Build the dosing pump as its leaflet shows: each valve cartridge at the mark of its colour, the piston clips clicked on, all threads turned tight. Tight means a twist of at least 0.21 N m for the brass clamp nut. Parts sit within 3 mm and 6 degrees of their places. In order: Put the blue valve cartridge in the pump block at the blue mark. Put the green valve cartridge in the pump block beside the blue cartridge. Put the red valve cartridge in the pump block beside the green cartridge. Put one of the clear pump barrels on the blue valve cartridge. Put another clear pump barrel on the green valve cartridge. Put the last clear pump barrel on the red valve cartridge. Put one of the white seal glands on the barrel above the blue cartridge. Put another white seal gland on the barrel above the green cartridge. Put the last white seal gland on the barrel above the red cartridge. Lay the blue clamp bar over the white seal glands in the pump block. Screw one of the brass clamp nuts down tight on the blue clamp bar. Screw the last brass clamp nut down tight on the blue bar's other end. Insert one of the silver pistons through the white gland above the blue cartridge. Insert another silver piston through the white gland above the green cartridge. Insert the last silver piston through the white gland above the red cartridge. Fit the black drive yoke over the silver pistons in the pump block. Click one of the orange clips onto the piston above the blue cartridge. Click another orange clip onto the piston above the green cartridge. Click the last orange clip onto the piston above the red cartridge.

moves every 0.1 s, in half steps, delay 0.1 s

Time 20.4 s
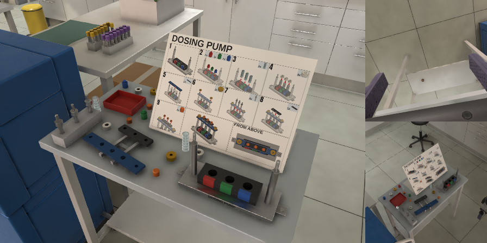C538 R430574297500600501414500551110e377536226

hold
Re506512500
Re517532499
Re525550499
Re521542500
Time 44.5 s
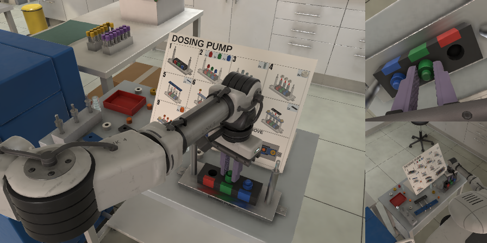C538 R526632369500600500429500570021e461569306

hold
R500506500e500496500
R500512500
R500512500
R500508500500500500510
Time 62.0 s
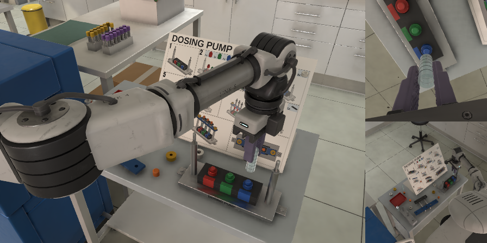C538 R536612364500600500569500572019e462556311

hold
hold
R499510502
R497522503
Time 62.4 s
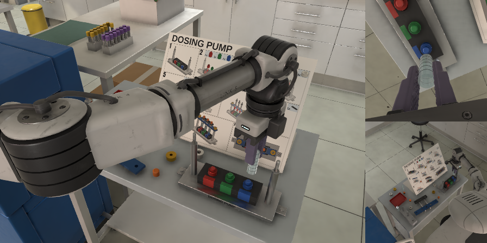C538 R536612364500600500569500572019e462556311

R497530503
R497530501
R499526502
R500520500
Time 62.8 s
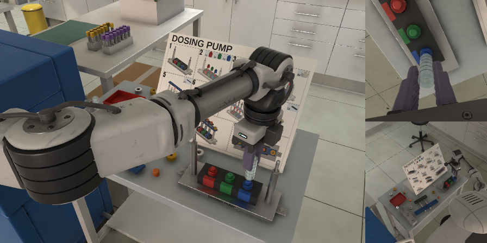C538 R535618364500600500569500572019e463559311

R500516500
R500514500
R500512500
R500510500
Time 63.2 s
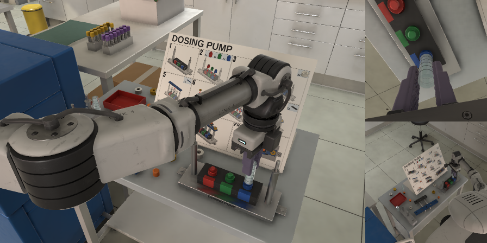C538 R536622364500600500569500572019e463561311

R500506500
hold
hold
R500502500
R500502500500500500510
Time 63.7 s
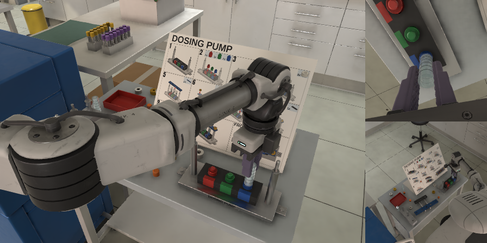C538 R536623364500600500569500572019e463562311

hold
R500504500
hold
hold
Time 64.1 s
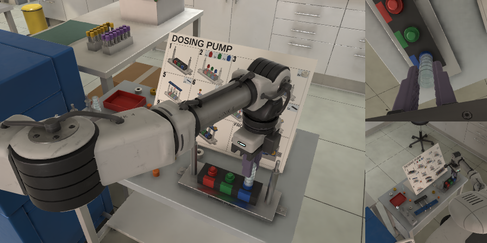C538 R536623364500600500569500572023e463562311

R500500500
hold
hold
hold
hold
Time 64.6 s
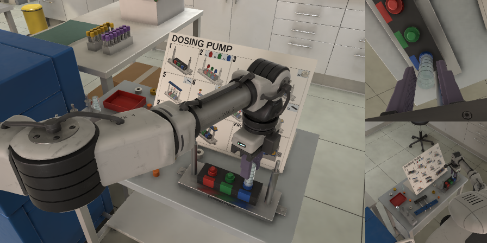C538 R536623364500600500569500572029e463562311

R500484500
R499466502500500500507e499480502
R496450511e501466509
R491444529
R476452557
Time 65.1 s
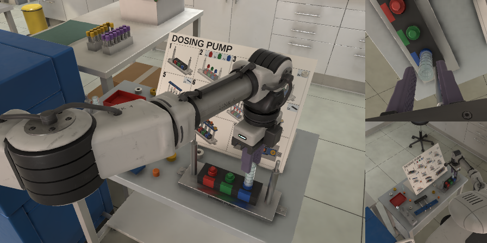C538 R535617365500600500569500572029e463558311

R458464581500498500500
R443476589498494499500e505480525
R435482589499490497500e504478522
R426488584499488497500e503484518
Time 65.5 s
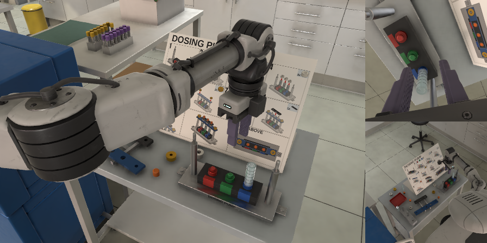C538 R527609379500600499568500573036e464553316

R421490580499486497500e503486518
R416492577497486497500e502484520
R414496574497486497500e502484521
R413498572497486497500e504490526
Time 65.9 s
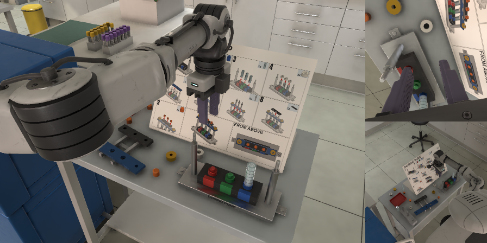C538 R509607398504600497560500580036e464549321

R411498571499484497500e505490531
R411500571499484496500e505490537
R414502574497484495500e506490548
R420506578497484495500e508496561
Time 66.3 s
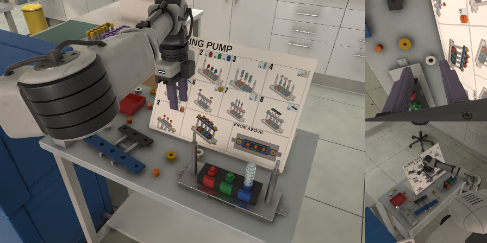C538 R491607412507600496551500586036e465547329

R425510581497484497500e507496571
R433514588499484497500e506502583
R443516596499484496500e502504595
R458520602499484496500e498510600
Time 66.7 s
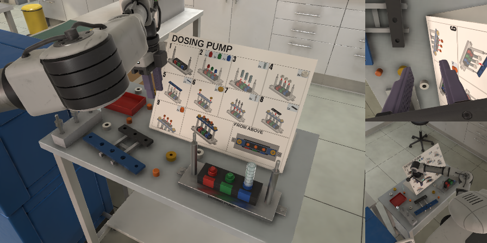C538 R476609430510599495541500591036e466547345

R473522607499484496500e492514606
R492526608499486496500e487520605
R503530606499488496500
R513532592499488496500
